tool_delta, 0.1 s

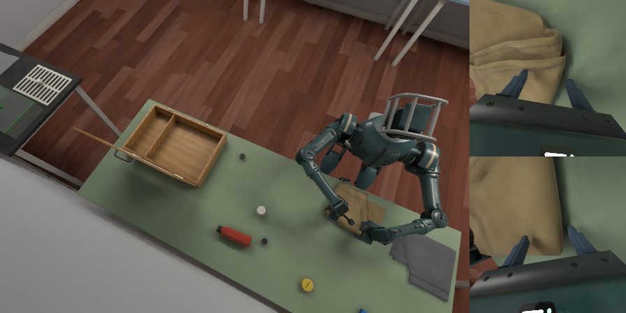R 534 1392 264, 21 98 7, -55 17 -82, 77. L 662 1394 172, -2 97 23, -55 18 -82, 77. Base. Camera 2235, -1 91 40, 100 1 0

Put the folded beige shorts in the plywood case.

R500501503 L500500502 B500500500
